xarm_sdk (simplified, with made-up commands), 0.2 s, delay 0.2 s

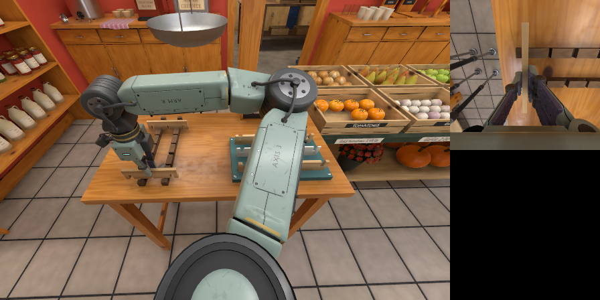R 538 238 69, 0 0 -100, 100 3 0, 9. Base. Head 0 48. Camera 235 0 495, 67 0 -74, 0 -100 0
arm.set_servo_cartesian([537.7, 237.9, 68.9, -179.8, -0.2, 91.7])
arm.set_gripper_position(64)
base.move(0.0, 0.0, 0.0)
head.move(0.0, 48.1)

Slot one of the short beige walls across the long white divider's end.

arm.set_servo_cartesian([545.5, 196.6, 128.6, -179.9, -0.3, 85.0])
arm.set_gripper_position(0)
base.move(-0.1, 0.0, 0.0)
